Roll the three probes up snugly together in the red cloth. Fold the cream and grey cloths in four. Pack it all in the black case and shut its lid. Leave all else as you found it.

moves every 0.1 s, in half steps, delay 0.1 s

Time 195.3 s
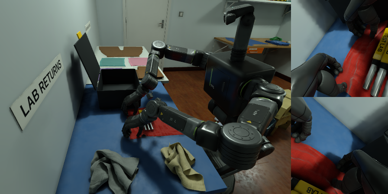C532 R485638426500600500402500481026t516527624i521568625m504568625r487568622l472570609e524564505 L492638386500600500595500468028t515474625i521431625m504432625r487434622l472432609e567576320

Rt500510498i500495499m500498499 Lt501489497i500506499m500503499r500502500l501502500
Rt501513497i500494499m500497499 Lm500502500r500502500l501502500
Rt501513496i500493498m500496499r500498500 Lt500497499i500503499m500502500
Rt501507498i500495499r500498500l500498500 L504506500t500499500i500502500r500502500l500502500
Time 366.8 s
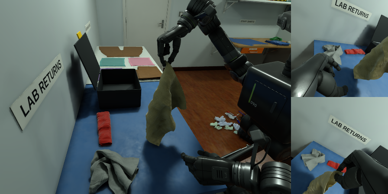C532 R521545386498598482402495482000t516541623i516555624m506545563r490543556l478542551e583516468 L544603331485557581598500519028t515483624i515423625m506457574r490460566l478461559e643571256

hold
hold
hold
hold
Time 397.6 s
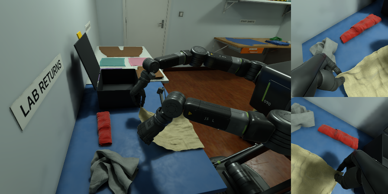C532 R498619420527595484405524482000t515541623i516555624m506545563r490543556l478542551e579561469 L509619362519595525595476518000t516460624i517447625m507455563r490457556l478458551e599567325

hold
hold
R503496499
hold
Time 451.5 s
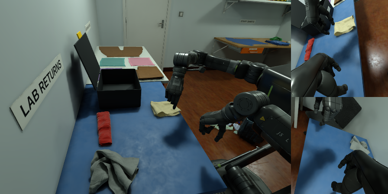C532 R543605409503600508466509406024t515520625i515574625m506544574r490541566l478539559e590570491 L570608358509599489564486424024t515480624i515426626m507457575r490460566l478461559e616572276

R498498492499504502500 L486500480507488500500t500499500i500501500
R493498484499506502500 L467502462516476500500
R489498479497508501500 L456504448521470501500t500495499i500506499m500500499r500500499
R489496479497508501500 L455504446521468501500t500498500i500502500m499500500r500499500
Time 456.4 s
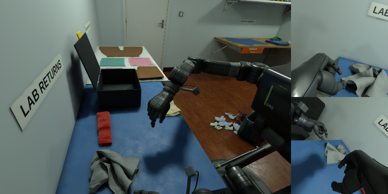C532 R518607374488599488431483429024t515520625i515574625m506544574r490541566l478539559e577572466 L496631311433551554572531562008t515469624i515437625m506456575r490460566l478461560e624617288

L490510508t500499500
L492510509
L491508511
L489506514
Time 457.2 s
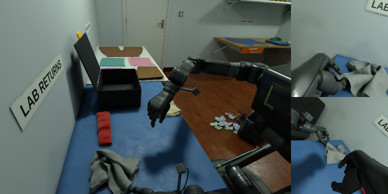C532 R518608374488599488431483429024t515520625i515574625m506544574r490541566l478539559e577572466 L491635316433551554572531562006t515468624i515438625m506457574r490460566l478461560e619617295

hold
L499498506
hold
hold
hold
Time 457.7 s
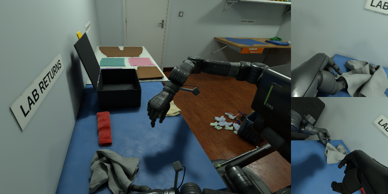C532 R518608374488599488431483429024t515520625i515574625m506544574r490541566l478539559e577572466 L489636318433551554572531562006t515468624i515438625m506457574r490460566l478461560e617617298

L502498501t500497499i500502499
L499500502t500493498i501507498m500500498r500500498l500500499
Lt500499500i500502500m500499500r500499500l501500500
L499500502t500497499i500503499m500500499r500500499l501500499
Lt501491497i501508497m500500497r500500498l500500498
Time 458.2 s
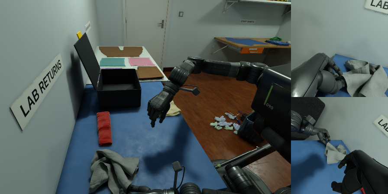C532 R518608374488599488431483429024t515520625i515574625m506544574r490541566l478539559e577572466 L489636318433551554572531562001t515465624i516442625m506456574r490459565l479461559e617617298

Lt500498501i500501501m500500501r500500501l500500501
Lm500500502l500500501
Lt499504502i499495502
Lt500494498i501505498m500500499r500500499
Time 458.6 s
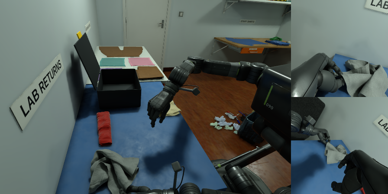C532 R518608374488599488431483429024t515520625i515574625m506544574r490541566l478539559e577572466 L488636318433551554572531562000t515462624i516444625m506456574r490460566l479461559e617616298

Lt501488496i502512496m500500497r500500497l500500497
Lt500496500i500503500m500500501r500501500l500501500
Lt500502501i500498501m500500501r500500501l500500501
Lt501494498i501505498m499500500r500500501l500500501
Lt501486495i502513495m500500497r500500497l501499498
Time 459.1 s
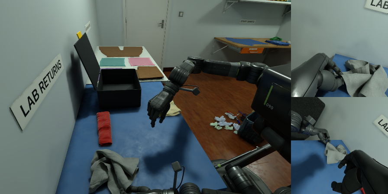C532 R518608374488599488431483429024t515520625i515574625m506544574r490541566l478539559e577572466 L488636318433551554572531562000t515461624i516445625m506456574r490460566l478461559e617616298

Lt502483494i503516494m500500497
Li503515494m500500497r500500497l501499497
Lm500500497r500500497
Lm500500497l500500498
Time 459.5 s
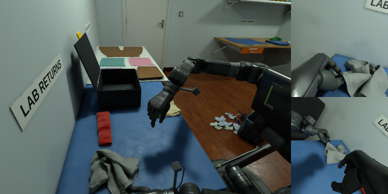C532 R518608374488599488431483429024t515520625i515574625m506544574r490541566l478539559e577572466 L488636318433551554572531562000t516459624i518446625m506456570r490460562l479460556e617616298

Lm500500497r500500497l500500498
Lm500500497l500500498
Lm500500497r500499497l500499498
Lm500500497l500499498
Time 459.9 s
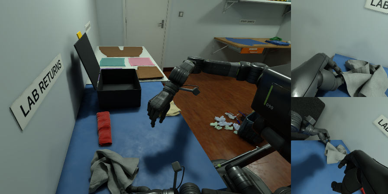C532 R518608374488599488431483429024t515520625i515574625m506544574r490541566l478539559e577572466 L488636318433551554572531562000t516459624i518446625m506456566r490460559l479460554e617616298

Ll500499498
Lm500499498r499499499
R503496502498502499500 L504494500
R507496509498504496500 L507484500499500497500r500499499
R509494517495506492500 L510474499497500493500r500499499
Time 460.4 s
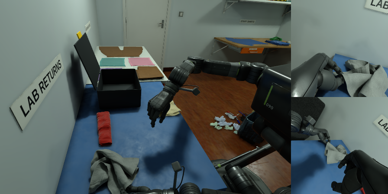C532 R518607374488599488431483430024t515520625i515574625m506544574r490541566l478539559e578572467 L489636318433551554572531562000t516459624i518446625m506455563r490459557l478459551e617616298

R509494520493506489500 L512466500496500491500
R509492520491506488500 L512466500494502490500r500499499e497472470
R508494521493506489500 L512466500494502490500e497470470
R510494522493506489500 L514466499494502490500e497470473
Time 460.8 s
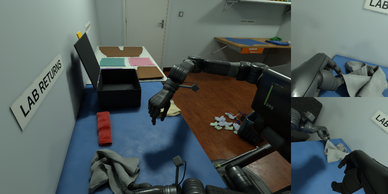C532 R520607377494598484427484433024t515520625i515574625m506544574r490541566l478539559e579573470 L490631318436555553574528561000t516459624i518446625m506455563r490458556l478459551e617614294

R510492522489508487500 L519454504494500487500e498470476
R508488521485510486500 L521442508490502485500e495462476
R508488521481510484500 L522432511489502484500e490456478
R507488523481510484500 L523432512489502484500e490456482
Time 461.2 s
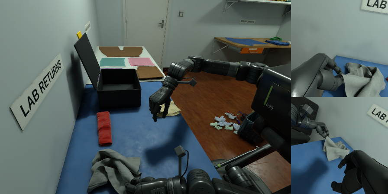C532 R521606381501597477422486438024t515520625i515574625m506544574r490541566l478539559e580574474 L493624318441563550577525559000t516459624i518446625m506455563r490457556l478459551e617608288

R507488523481510484500 L523434512489502484500e488456486
R507488520483510485500 L522434511488502486500e485454491
R508488521483510485500 L522434511488502486500
R508488521483510485500 L522432511489502484500
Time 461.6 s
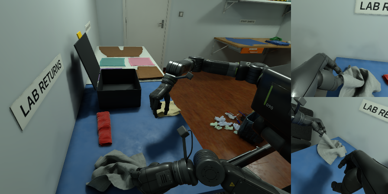C532 R523603385509593465417488446024t515520625i515574625m506544574r490541566l478539559e583576479 L498611320449573545580521556000t516459624i518446625m506455563r490457556l478459551e615599285

R508488521483510485500 L522432511489502484500
R508488521481510484500 L521432512489502484500
R507488523481510484500 L521434512489502484500
R508490521483510485500e515504523 L522434513489502484500
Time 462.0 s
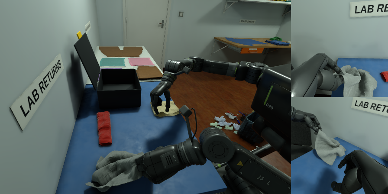C532 R524601389515587453412490453024t515520625i515574625m506544574r490541566l478539559e586577484 L502599322457581540582517554000t516459624i518446625m506455563r490457556l478459551e612590285

R506490517484508488500 L521432512489502487500
R506490513485508491500 L519428516488502488500
R503494511486508492500 L517428515490504489500
R503494511486510492500 L518428517490504489500e481436521
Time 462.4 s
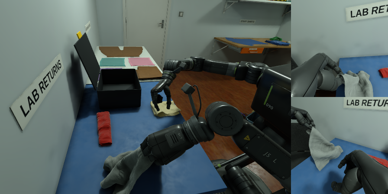C532 R525599392520579443409493459024t515520625i515574625m506544574r490541566l478539559e589579488 L506587324465587534584513552000t515458624i518446625m506455563r490457556l478459551e608581287

R503494511486510492500 L518428517491504488500e483438525
R505492512485510494500 L518426517491502488500i501516493e484440530
R505492512485508494500 L518426517490504489500e484444535
R503494514485508494500 L517428515490504489500e485440537
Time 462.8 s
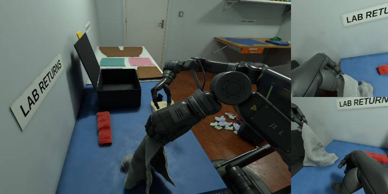C532 R525598394520573434406494466024t515520625i515574625m506544574r490541566l478539559e591580492 L509573327474592529587509549000t515458624i517446625m506455563r490457556l478459551e605569292

R503494511485508494500 L516428516490504489500e488438540
R504492509485508494500 L518428517490502489500
R504494509486510492500 L518428517488502488500
R506492510486510492500 L519430516490504489500
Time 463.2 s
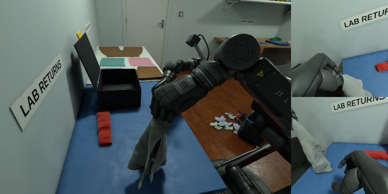C532 R525597396519566427404495471024t515520625i515574625m506544574r490541566l478539559e594582495 L512561330480595524588507547000t514458624i516446625m506455563r490457556l478459551e603557299

R506492510485508494500 L519428516490504489500
R506494510485508494500 L517428515490504489500
R504494509485508494500 L518428517490502489500
R503494511486508492500 L517434515490502489500
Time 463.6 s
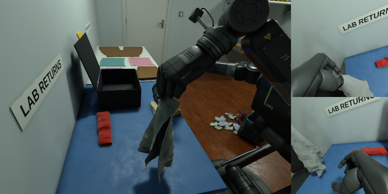C532 R526596398517556419403498478024t515520625i515574625m506544574r490541566l478539559e597583498 L515546334489598517590503544000t514458624i516446625m506455563r490457556l478459551e603544309

R503494507491506495500 L514454508
hold
L503498495500500500500
hold
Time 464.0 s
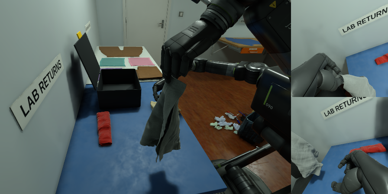C532 R526595400516550415402500482024t515520625i515574625m506544574r490541566l478539559e598584499 L518537336494599512590500543000t514458624i516446625m506455563r490457556l478459551e604535320

hold
hold
hold
hold
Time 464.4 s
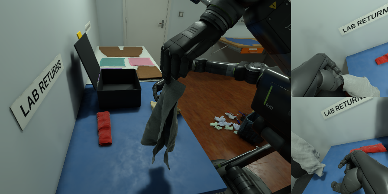C532 R526595399516550415402500482024t515520625i515574625m506544574r490541566l478539559e598584499 L517537336494599512590500543000t514458624i516446625m506455563r490457556l478459551e604535320

hold
hold
hold
R503498495
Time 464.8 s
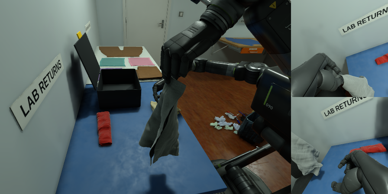C532 R526595399516550415402500482024t515520625i515574625m506544574r490541566l478539559e598584499 L517537336494599512590500543000t514458624i516446625m506455563r490457556l478459551e604535320

hold
R505496496 L507500497
R504496498
hold
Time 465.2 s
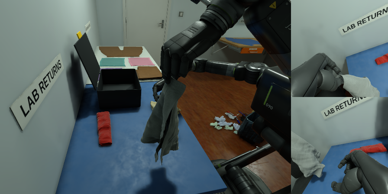C532 R526595399516550415402500482024t515520625i515574625m506544574r490541566l478539559e598584499 L517537336494599512590500543000t514458624i516446625m506455563r490457556l478459551e604535320

hold
hold
hold
hold
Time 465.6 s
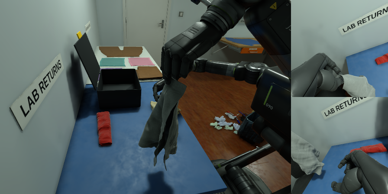C532 R526595399516550415402500482024t515520625i515574625m506544574r490541566l478539559e598584499 L518538336494599512590500543000t514458624i516446625m506455563r490457556l478459551e604535319

hold
hold
hold
hold
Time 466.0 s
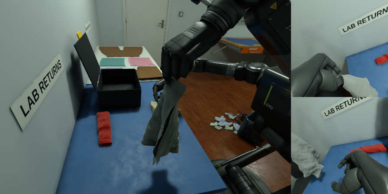C532 R526595399516550415402500482024t515520625i515574625m506544574r490541566l478539559e598584499 L518538336494599512590500543000t514458624i516446625m506455563r490457556l478459551e604535319

hold
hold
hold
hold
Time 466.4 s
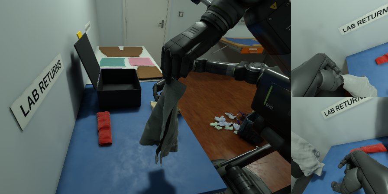C532 R526595399516550415402500482024t515520625i515574625m506544574r490541566l478539559e598584499 L518538336494599512590500543000t514458624i516446625m506455563r490457556l478459551e604535319

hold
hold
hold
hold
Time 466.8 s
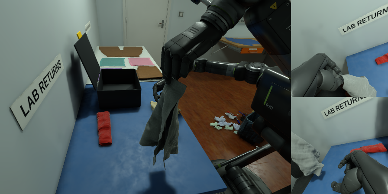C532 R526595399516550415402500482024t515520625i515574625m506544574r490541566l478539559e598584499 L518538336494599512590500543000t514458624i516446625m506455563r490457556l478459551e604535319

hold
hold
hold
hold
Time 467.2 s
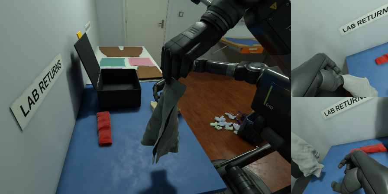C532 R526595399516550415402500482024t515520625i515574625m506544574r490541566l478539559e598584499 L518538336494599512590500543000t514458624i516446625m506455563r490457556l478459551e604535319

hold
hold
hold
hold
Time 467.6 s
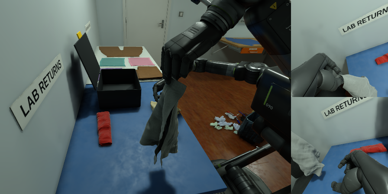C532 R526595399516550415402500482024t515520625i515574625m506544574r490541566l478539559e598584499 L518538336494599512590500543000t514458624i516446625m506455563r490457556l478459551e604535319

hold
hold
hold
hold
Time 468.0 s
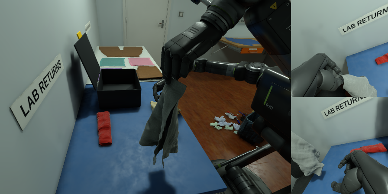C532 R526595399516550415402500482024t515520625i515574625m506544574r490541566l478539559e598584499 L518538336494599512590500543000t514458624i516446625m506455563r490457556l478459551e604535319

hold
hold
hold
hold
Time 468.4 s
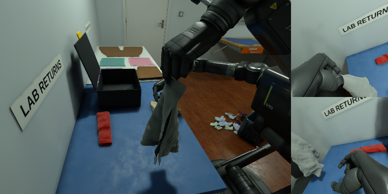C532 R526595399516550415402500482024t515520625i515574625m506544574r490541566l478539559e598584499 L518538336494599512590500543000t514458624i516446625m506455563r490457556l478459551e604535319

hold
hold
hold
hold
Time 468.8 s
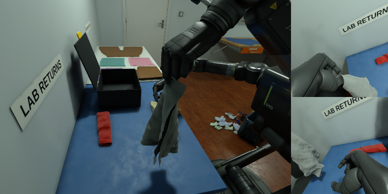C532 R526595399516550415402500482024t515520625i515574625m506544574r490541566l478539559e598584499 L518538336494599512590500543000t514458624i517446625m506455563r490457556l478459551e604535319

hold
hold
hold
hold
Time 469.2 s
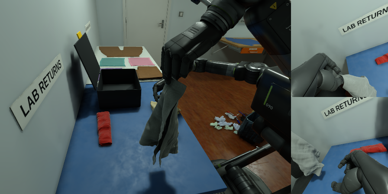C532 R526595399516550415402500482024t515520625i515574625m506544574r490541566l478539559e598584499 L518538336494599512590500543000t514458624i517446625m506455563r490457556l478459551e604535319

R511496497498500499500 L516500500491500495500
R521496496496500500500 L530504501480500490500
R527496497 L537506504472500488500
R527496497497500501500 L537508504472500488500
R525496496496500500500 L536508503473500486500
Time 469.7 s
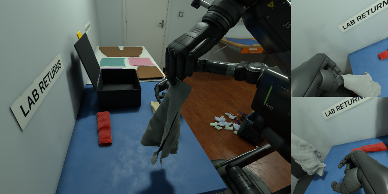C532 R529595399516549414402500482024t515520625i515574625m506544574r490541566l478539559e600584501 L522538336499600502590500543000t514458624i517446625m506455563r490457556l478459551e604535319

R524496495 L537510501473500486500
R525496496497500498500 L537508501473500486500e501494505
R525494496 L537508504475500487500e503490502
R528496496497500501500 L531506502475498487500e508484510
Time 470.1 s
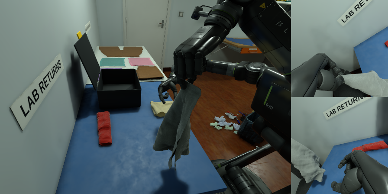C532 R533594398516546413402500482024t515520625i515574625m506544574r490541566l478539559e602584503 L529541336508598483590500543000t514458624i517446625m506455563r490457556l478459551e604535320

R525498496497500501500 L527508502478498487500e503484518
R525498496496500500500 L521506501478496487500e506484525
R525498496 L520506502478496487500e505486526
R528498496 L520506502477496488500e501492526
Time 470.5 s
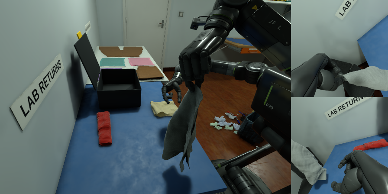C532 R538594398516544412402500482024t515520625i515574625m506544574r490541566l478539559e604584505 L534542336516593468590499544000t514458624i517446625m506455563r490457556l478459551e605532322

R528496496498500499500 L521506501477496488500e502490524
R528496496 L521506501477496488500e504490525
R525498496498500499500 L522506499478496487500e509484524
R525498496497498501500 L521506501478496487500e507486527
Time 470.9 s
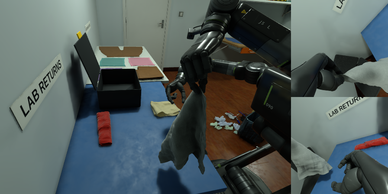C532 R543594397516543411402500482024t515520625i515574625m506544574r490541566l478539559e607583507 L537543336525585454588500547000t514458624i517446625m506455563r490457556l478459551e606530326

R525496496 L521506501477496488500e509482528
R528496496497500501500 L521508501477496488500e509484528
R525498496498500499500 L521508501478496489500e509484528
R518496497498500499500 L514504499486498492500e506490522
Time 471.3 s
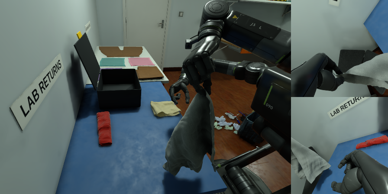C532 R547594397516542411402500482024t515520625i515574625m506544574r490541566l478539559e609583508 L541545336533574442587500549000t514458624i517446625m506455563r490457556l478459551e608527330

hold
hold
hold
hold
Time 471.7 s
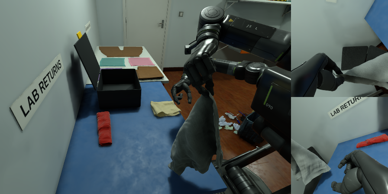C532 R549594397516541410402500482024t515520625i515574625m506544574r490541566l478539559e610582509 L543545336536569438586500550000t514458624i517446625m506455563r490457556l478459551e609525333

hold
hold
hold
hold
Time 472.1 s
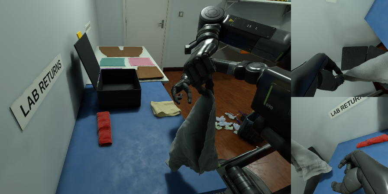C532 R549594397517541410402500482024t515520625i515574625m506544574r490541566l478539559e610582509 L543545336536569438586500550000t514458624i517446625m506455563r490457556l478459551e609525333

hold
hold
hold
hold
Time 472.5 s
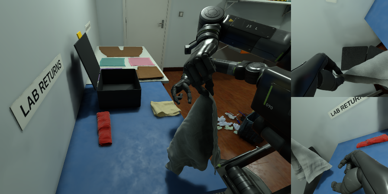C532 R549594397517541410402500482024t515520625i515574625m506544574r490541566l478539559e610582509 L543545336536570438586500550000t514458624i517446625m506455563r490457556l478459551e609525333

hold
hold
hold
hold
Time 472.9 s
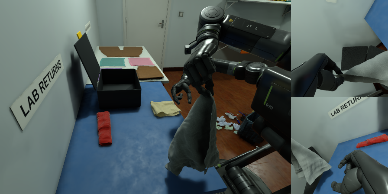C532 R549594397517541410402500482024t515520625i515574625m506544574r490541566l478539559e610582509 L543545336536570438586500550000t514458624i517446625m506455563r490457556l478459551e609525333

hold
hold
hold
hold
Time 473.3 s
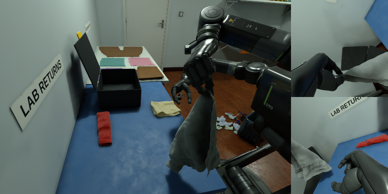C532 R549594397517541410402500482024t515520625i515574625m506544574r490541566l478539559e610582509 L543545336536570438586500550000t514458624i517446625m506455563r490457556l478459551e609525333

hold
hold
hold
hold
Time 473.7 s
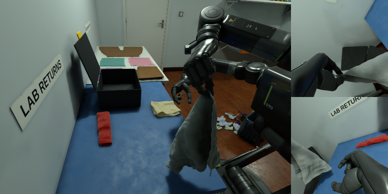C532 R549594397517541410402500482024t515520625i515574625m506544574r490541566l478539559e610582509 L543545336536570438586500550000t514458624i517446625m506455563r490457556l478459551e609525333

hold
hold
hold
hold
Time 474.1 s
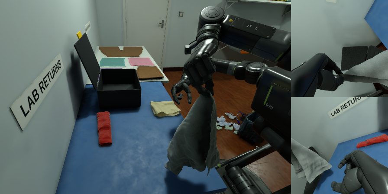C532 R549594397517541410402500482024t515520625i515574625m506544574r490541566l478539559e610582509 L543545336536570438586500550000t514458624i517446625m506455563r490457556l478459551e609525333

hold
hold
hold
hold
